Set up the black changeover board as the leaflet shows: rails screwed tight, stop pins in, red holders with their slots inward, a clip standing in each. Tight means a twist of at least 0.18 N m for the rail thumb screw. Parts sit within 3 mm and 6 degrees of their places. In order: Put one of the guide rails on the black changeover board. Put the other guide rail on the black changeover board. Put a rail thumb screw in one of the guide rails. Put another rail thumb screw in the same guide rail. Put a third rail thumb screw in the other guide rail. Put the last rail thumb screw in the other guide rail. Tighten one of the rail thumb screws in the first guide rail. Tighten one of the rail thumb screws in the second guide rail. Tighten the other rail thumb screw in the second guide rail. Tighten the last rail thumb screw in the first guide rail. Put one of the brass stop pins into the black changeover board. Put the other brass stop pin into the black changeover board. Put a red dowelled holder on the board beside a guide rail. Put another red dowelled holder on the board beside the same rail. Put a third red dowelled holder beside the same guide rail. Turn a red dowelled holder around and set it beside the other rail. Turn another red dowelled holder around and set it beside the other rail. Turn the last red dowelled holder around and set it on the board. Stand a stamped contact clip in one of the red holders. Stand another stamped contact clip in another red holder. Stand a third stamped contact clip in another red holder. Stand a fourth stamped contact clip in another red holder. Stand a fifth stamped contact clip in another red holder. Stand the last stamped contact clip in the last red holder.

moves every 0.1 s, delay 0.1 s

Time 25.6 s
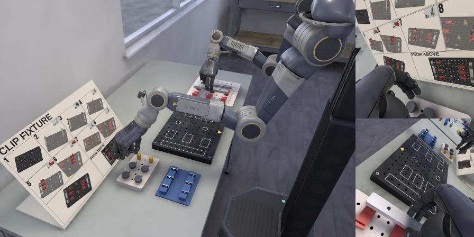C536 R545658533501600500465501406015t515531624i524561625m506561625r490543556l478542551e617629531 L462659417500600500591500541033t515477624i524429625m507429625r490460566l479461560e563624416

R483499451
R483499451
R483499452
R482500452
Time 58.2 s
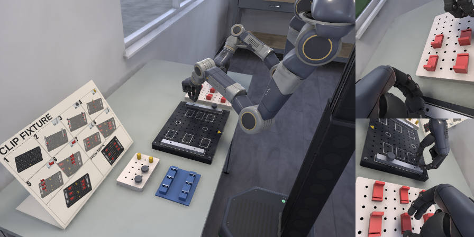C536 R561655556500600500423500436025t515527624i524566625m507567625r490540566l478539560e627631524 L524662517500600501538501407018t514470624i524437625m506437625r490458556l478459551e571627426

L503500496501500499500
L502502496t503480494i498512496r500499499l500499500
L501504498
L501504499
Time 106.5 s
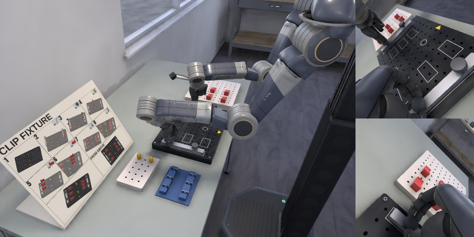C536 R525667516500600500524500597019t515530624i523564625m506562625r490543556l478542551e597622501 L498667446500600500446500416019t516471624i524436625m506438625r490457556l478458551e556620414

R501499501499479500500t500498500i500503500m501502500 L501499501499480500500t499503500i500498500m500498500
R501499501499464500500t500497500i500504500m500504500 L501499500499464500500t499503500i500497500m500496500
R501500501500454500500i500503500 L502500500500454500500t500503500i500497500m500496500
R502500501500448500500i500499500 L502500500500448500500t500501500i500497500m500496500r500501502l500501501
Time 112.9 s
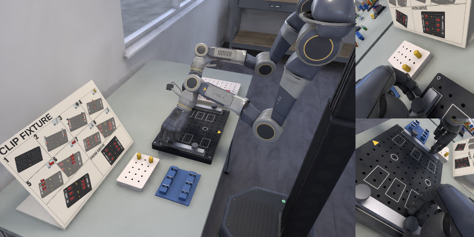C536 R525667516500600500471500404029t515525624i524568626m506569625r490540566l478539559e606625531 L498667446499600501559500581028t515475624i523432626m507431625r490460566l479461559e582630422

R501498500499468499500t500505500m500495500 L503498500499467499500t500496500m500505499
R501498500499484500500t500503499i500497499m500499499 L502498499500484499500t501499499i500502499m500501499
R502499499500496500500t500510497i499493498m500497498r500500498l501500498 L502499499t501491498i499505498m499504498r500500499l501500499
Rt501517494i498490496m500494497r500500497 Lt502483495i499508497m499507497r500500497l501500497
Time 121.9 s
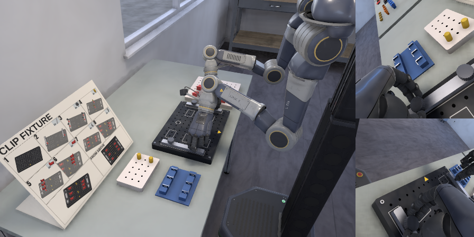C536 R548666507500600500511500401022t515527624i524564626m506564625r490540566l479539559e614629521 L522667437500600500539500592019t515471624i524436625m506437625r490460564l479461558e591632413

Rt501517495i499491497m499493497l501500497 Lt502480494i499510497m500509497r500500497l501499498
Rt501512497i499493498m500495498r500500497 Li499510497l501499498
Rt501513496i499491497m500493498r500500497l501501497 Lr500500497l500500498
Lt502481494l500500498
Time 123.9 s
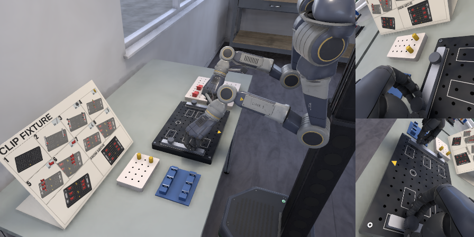C536 R548666507501600500436500423018t514529624i525562625m507563625r490543556l478542551e632632515 L522667437501600500593499537018t516471624i523437625m506438625r490458556l478458551e615630415

R500500500500543501500 L500500499500543501500
R501500501500542501500 L500500499500542501500t500485496
R501500500501541500500 L500500499500541501500
R501500500501541499500t503513496 L500500500500542501500
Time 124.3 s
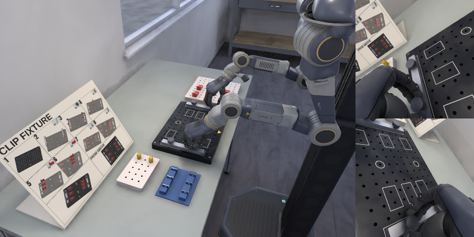C536 R548666507500600500403500477018t515530624i525563625m507563625r490543556l478542551e647631512 L521667437501600500596499473018t516471624i524437625m506438624r490457556l478458551e621628416

R501500500500542500500 L499500500500542501500
R501500500500543500500 L500500500500543500500
R501500500500544500500m499494498 L500499500500545500500
R500500500500547500500 L500500501500547499500
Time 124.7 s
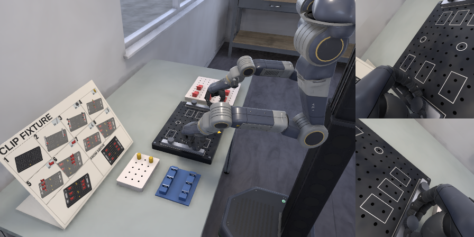C536 R548666507500600499412501548018t516529624i525563625m507563625r490543556l478542551e646631514 L521667437499600499553500415018t516471624i524437625m506438624r490457556l478458551e607631417

R500500500501551499500 L500500501500550499500t498485496i498507498
R501500500501551499500 L500500501500551499500
R501500501500545500500t502515496 L500499501500546499500
R501499501500534499500t501509498i499495499m500496499 L500499500500535499500t499491498i499504499m500502500
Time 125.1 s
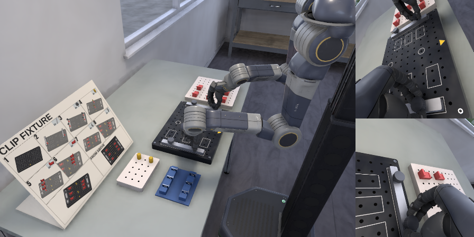C536 R548666507499600500460500592018t515529624i524562625m506562625r490543556l478542551e631632517 L521667437500600500491500400018t516471624i523437625m506438624r490457556l478458551e591632416

R501499501500517499500t500502500i500499500m500499500 L501499500500517500500t500499500i500501500m500501500
Rt501499500i500502500m500501500 Lt500502500i500499500m500499500
Rt501498500i500503500m500503500 Lt499503500i500498500m500498500
R501500500t501497500i500504500m500504500 L501500500t499504500i500497500m500496500
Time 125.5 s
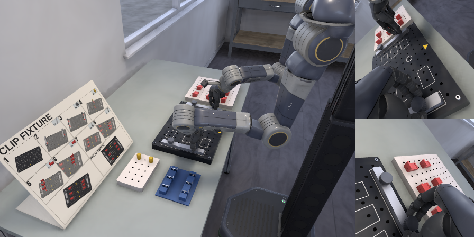C536 R548666507500600500481500598021t515527624i525564625m506563625r490543556l478542551e622631517 L521667437499600501468500405022t517472625i524435626m506437625r490457556l478458551e583631416

hold
Lt500502500m500497500r500501502l500501501
Ri500502500m500502500r500498504l500498504 Lt499500500i500499500m500498500r500502503l500502504
Ri499502500m500502500r500499503l500499503 Lr500503505l501503504
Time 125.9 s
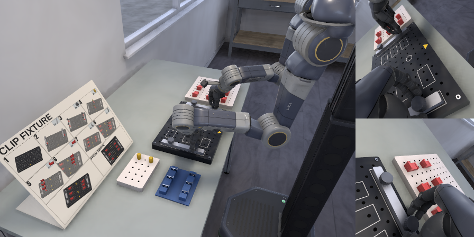C536 R548666507500600500481500598027t515525624i525567625m506567625r490543556l478541551e621631517 L521667437500600500468500405028t516475625i524432626m506433625r490458558l478459552e583631416

Rr500498507l501498506 L503499501m501499500r500501506l501501505
Rr500499504l501500503 Li500499500r500500504
Rr500500504l500500503 Lm500499500r500499503l500500503
Rr500500502l500500502 Lm500499500r500500502
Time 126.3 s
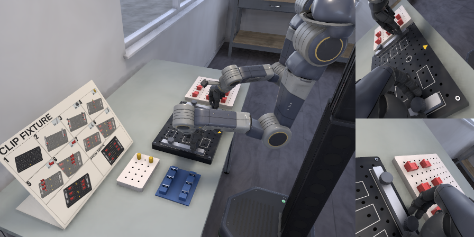C536 R548666507500600500481500598029t515525624i524569625m506569625r490541562l479540556e621631517 L521667437500600500468500405029t515475625i524431626m507432625r490459563l479460557e583631416

Rr500500502 Lr500500502l500500502
R501500500500499500500r500500502 L501500500500499500500
R501500500500487500500r500500502l500500501 L501500500500487500500r500501501
R501499500500472500500r500499501 L501499500500472500500r500501501
R502499500500459500500r500499501 L502499500500459500500
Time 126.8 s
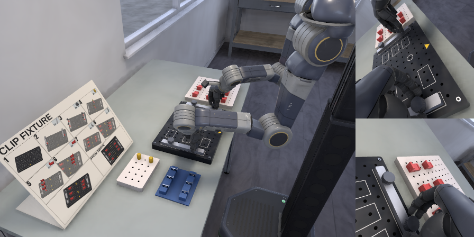C536 R548667507500600500473500596029t515525624i524569625m506569625r490541565l478540558e624632517 L521667437500600500476500403029t515475625i524431626m506431625r490459565l478461559e585631416

R503499500499450500500l501499501 L502499499500451500500
R502499501499450501500 L502499499500450500500
R501500501500453501500 L501499500500453501500
R500500501500455501500 L500500500499455501500
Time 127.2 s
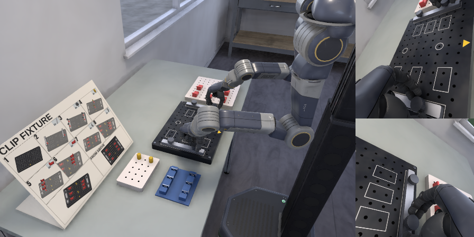C536 R549666507502600499418502557029t515525624i524569625m506569625r490540566l479539560e644631515 L522667437501600500544500410029t515475625i524431626m506431625r490460566l478460559e603632416

R499499501499457501500 L500500500499457500500e536492501
R500499501499459501500 L501500500500458500500
R500500501500459501500 L501500500500458501500
R500500500500458501500 L502500500499459501500
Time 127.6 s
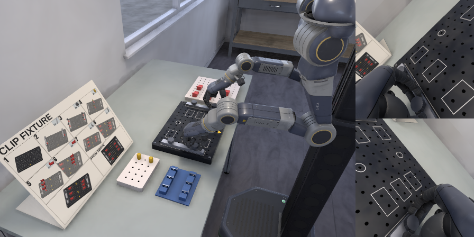C536 R548666507501600500400501494029t515525624i524569625m506569625r490540566l479539560e650630512 L522667437501600500590499457029t515475625i524431626m506431625r490460566l478460559e619629416

R500499499499458501500 L501499500500459500500
R500499499499457500500 L500499500500458500500
R500499500500457500500 L500500500499457500500
R501500500500454500500 L501500500500453500500
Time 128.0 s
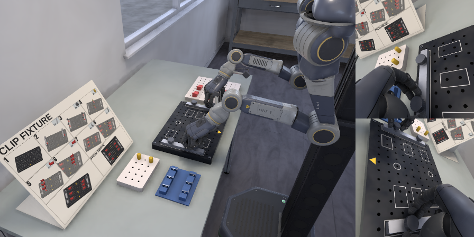C536 R548666507500600500424500435029t515525624i524569625m506569625r490540566l479539560e639632513 L522667437501600500598499519029t515475625i524431626m506431625r490460566l478460559e621628416

R501500499500449500500t500502500i500498500m500498500 L501500499500449500500t500497500i500503500m500501500
R501499499500451500500t500505500i500495500m500495500 L501500498499451500500t500494500i500506500m500505500
R501499500500458499500i500495500 L501499498499457500500i500506500
R501499500500473499500t499505500i500495500m500496500 L502499499499472499500m500505500
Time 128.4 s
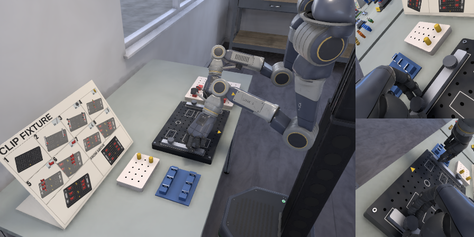C536 R548666507500600500494500400024t516527624i524566626m506566625r490540566l479539560e616630520 L522667437499600500554500584023t515472625i524435626m506434625r490460566l478460559e596632413

R501499500500489499500t500503499i500499499m500499499 Lt501494498i499503499m500501499
Rt500509497i499495498m500496498r500500498l500501498 L502499499500498499500t502486496i499506498m500503498r500500498l501500498
Rt501516495i499492497m500494497r500500497l501500497 Lt503483494i499507497m500505497r500500497
R502500499500501500500t501514496 Lt502485495l501500497
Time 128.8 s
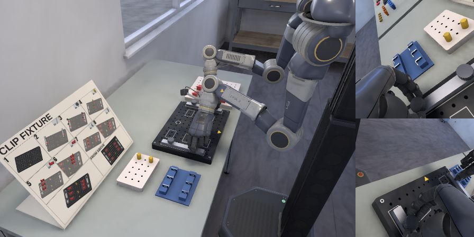C536 R548666507501600500511500401020t516529624i524565625m506563625r490540566l479539559e614629521 L522667437499600500540501592020t514471624i524436626m506436624r490460566l479460559e592632412

R501499499500512500500t501512496i499493498m500495498r500500497l501500497 L501499499500511499500t502482494i498509497m499506498r500500497
R501499499500527500500t502514496i499492498m500494498r500500497 L501499499500527499500t502480494i498510497m499507498r500500497l500500498
R502499499501540501500t502513496i498493498m500495498l500500498 L501499499501540500500r500500497l500500498
R502499500501548501500t502515496i498492498m500494498r500500497l500500498 L501499499501548500500i498511497r500500497l500500498
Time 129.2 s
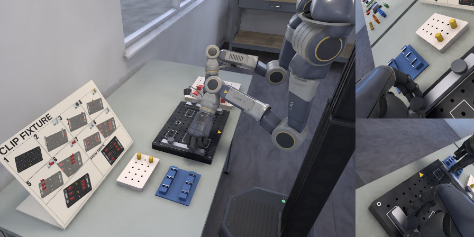C536 R548666507501600500491500400018t515530624i524563625m506562624r490540562l479539556e619631519 L522667437501600500557500582018t515470624i524436625m506437624r490460562l479460556e599632413

R501499500500548500500t503518495i498491498m500493498l500500498 L501499499500549501500r500500497l500499498
R501500500500546500500t504520494i499490497m500492497r500501497l500501498 L500500499500546501500
R501500500501544500500l500501498 L500500499500544501500t501483495i499511497m500506498r500499498l500499498
R501500499501543500500t503518494r500501498 L500499499500543501500t501484495i499510497m500505498l500499498
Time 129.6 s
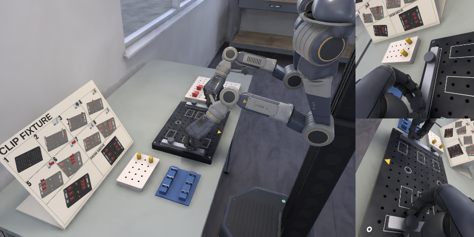C536 R548666508501600500422501437018t515531624i524564625m506563625r490540558l479540553e641632513 L522667437501600500599499517018t515469624i523436625m506437624r490460558l479459553e622628417

R501500499500542500500t503516495i498491497m499493497r499501498l500501499 L500499500500542500500t500485495i499509497m500504498
R501500499501542500500t503515495l500501499 L500499500501542500500t500487496m500503499r499499499l500499499
R501500499501542500500i498492498m500494498r499501499 L500499500501542500500t500488496i498508498
R501500499501541501500m500494498r500502499l500501499 L500499501501542500500t500487496r500499499
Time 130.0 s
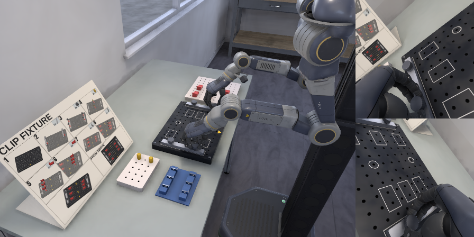C536 R548666508502600500401502488018t515530624i524564625m506562624r490541557l478541551e649630512 L522667437501600499592499462018t515470624i524436625m506437624r490459557l478458551e620628416

R501500499501542500500t503516495 L500499501501543500500t500486496i498509498m500504499r500498499
R500500499501545500500 L500499501501545500500i499510497
R500500499501548500500 L500499501501548500500
R500500500501551500500 L500499501501552499500t500486496i499509497
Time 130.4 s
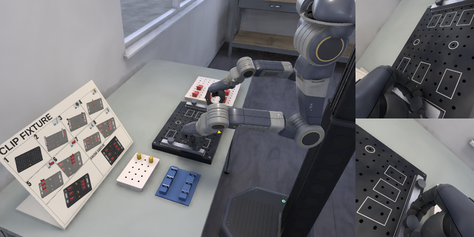C536 R549666507501600500414501551018t515530624i524564625m506562625r490543556l478542551e646631514 L522667437500600499550499414019t515470624i523436626m506437625r490457556l478458551e606631417

R500500500501549500500t503514496 L500499501501551499500
R500499500501544499500 L501499502501545499500
R500499500500531499500t501508498i499496499m500497499 L501498501500531499500t500493498i499504499m500502499
R500499500500514499500t500501500i500501500m500501500 L501498501500514499500t500499500i500500501m500499500
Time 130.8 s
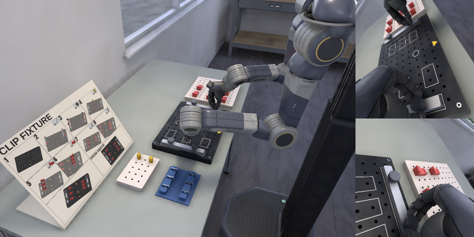C536 R549666507500600500470500595018t515530624i524563625m506562625r490543556l478542551e625632517 L521667437499600500480500402018t515470624i524436625m506437625r490457556l478458551e586631416

R501499501500494499500t501499500i500502500m500502500 L502498501500494500500t500502500i500499500m500498500
R501499501500475500500t501498500i500503500m500503500 L502499501500476500500t500503500i500498500m500497500
R501500500500462500500t501497500i500504500m500503500 L501499501500462500500t500504500i500497499m500496500
R502500500500452500500 L501499501500452500500t500503500m500498500
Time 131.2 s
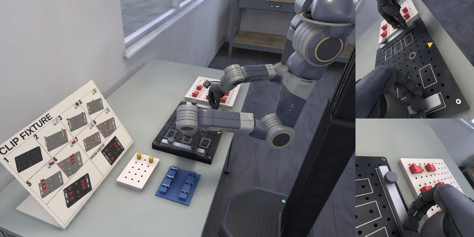C536 R548666507500600500458500591024t515527624i524566625m506565625r490543556l478542551e631632517 L521667437500600499493499400024t515473624i524434626m506434625r490457556l478458551e591632416

R502500501499449500500m500502500 L502499500500450500500i500497500r500501502l500501501
R501500501499452500500m500502500r500499502l500499501 L502499500500452501500m500499500r500503503l501502505
R500500500500454501500r500498506l501498505 L501500500500455501500i500499500r500502506l500501503
R500499500500456501500r500498505l501497505 L500500500501457500500m501499501r500501504l501501506e537492501
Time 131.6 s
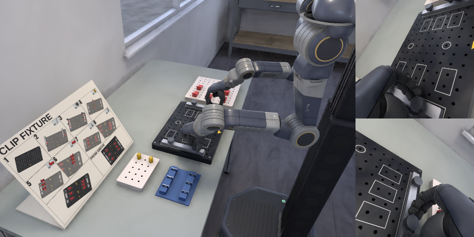C536 R549667507502600499408502539028t515525624i524569625m506568625r490542557l478541551e649630513 L522667437500600499562499422029t515475624i524431626m506432625r490459558l478460554e612630416

R500499501500458501500r500497505l501498506 L501500500500458500500l500501504
R500500501500458501500r500498503 L501500501499458500500r500500502
R500500500499458501500r500499503l500500503 L501500501500459501500r500500502e516495503
R500499500499458500500 L501500500500459501500r500500502l501500501
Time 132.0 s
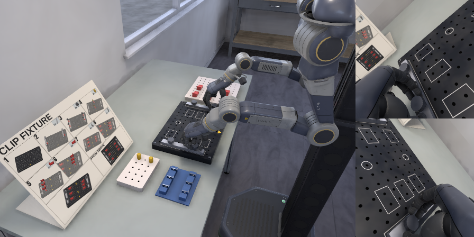C536 R548667507501600501402501483028t515525624i524569625m506568625r490539563l479539557e649630511 L522667437501600500595499467029t515475624i524431625m507431626r490460562l478461558e620628416

R500499500499458500500l500500502 L501500501500458500500r500500502l501500501
R501499499499457500500m500501500r500501501 L501500501500457500500r500500502
R501500499500455500500r500501501 L501500500499455500500r500500502
R500500500500450500500r500501501 L500500499499450500500
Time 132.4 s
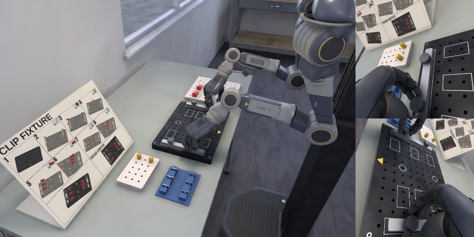C536 R548666507500600500438500421028t515525624i524569625m506569625r490540565l478539560e631632515 L522667437501600501592499538029t515475624i524431625m507431626r490460565l479461559e616630416

R501500500500450500500t500505500i500495500m500496500 L500499498500450500500t500495500i500505500m500506500
R501499500500456500500r500500501 L501499498499455500500
R501499499500468499500i500495500m500496500 L502499499499467499500t500495500i500505500
R501499499500484499500t499500500i500499500m500501500 L502499499500484499500t501497499i499501500m500501499
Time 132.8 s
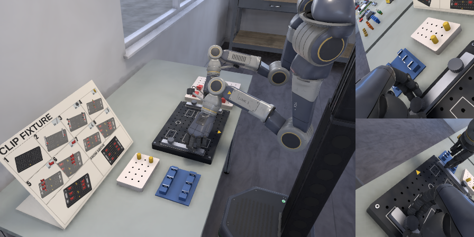C536 R548666507500600500503500400022t516528625i524565626m506566625r490540566l479539560e615630521 L522667437499600500546501589022t514472625i524435625m507436626r490460566l479461559e593632412

R502499500500496500500t500508498i499496499m500498499r500500499l500500499 Lt502488497i499503499m499505498r500500498l500500498
Rt501516495i499492497m500494497r500500497l501500497 L502499499500500499500t503481494i499507497m499508496r500500497
Rt502522493i499489497m500491497 Lt503480493i499509497m499508496l501500497
R501500499500508500500t502520493r500500497l501501497 L500499499500507499500t502483494i499508497m500506497r500500497
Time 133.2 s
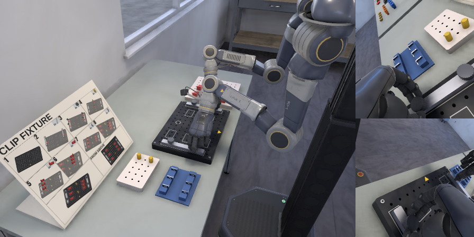C536 R548666507500600500511500401020t515529624i523564625m506564624r490540565l479539559e614629521 L522667437499600500539501592019t515470624i524436625m506437625r490460564l479461558e591632412

R501499499500523500500i498489497r500500497l501501497 L500499499500522500500t502482494i498509497m500507497r500500497l501499498
R501499499500536500500t502520494m500493498r500500497 L501499499501537500500t502481494l500500498
R501500499501545500500t503519494r500500497l500500498 L501499500501546500500r500500497l500500498
R501500499501549500500t503519494i498490497m500494498r500500497l500500498 L500499500500549501500l500500498
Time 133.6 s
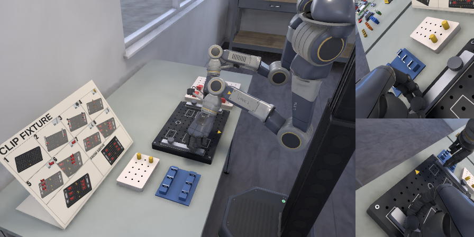C536 R548666507501600500480500402018t514530624i524563625m506563624r490540561l479540555e622631518 L522667437501600500566499575018t515470624i523436625m506438624r490460561l479460555e604632414

R500500500500548500500t504517495i499491497m500495498l500500498 L500499500500547501500
R500500500500545500500t504516495i499492497r500501498l500501498 L500499500500544501500r500499498l500499498
R501500500501543501500t504515496m500496499 L500499500500543501500
R501500500501542501500i498493498r499501499l500501499 L500499500500542501500
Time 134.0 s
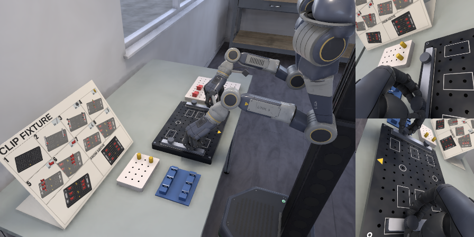C536 R548666507501600500420501440018t515530624i524563625m506563624r491540558l479540553e640632513 L522667437501600500599499514018t515470624i523436625m506438624r490460559l479460553e622628418

R501500500501542500500i498492498r499501499l500501499 L500499500500542500500t501482494m500506498r499499499l500499499
R501500500500542500500 L500499500500542500500
R501500499500541500500 L500499501501542500500
R501500499500542500500t502514496m500496498r500501499 L500499501501543500500t500482494r500499499
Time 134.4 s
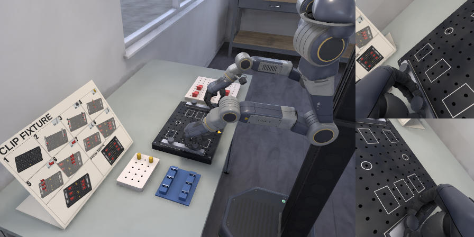C536 R549666507501600500400501507018t516530624i524564625m506563625r490541557l478541551e650630512 L522667437500600499584499446018t515470624i523436625m506438624r490459557l478459552e616630417

R500500500500543500500t502513496 L501499501500544500500
R500500500501545500500t503512496i499492497r500502499 L501499502500545500500
R500500500501549499500i499493498 L501499502500549499500
R500500500500551499500 L501499501500551499500
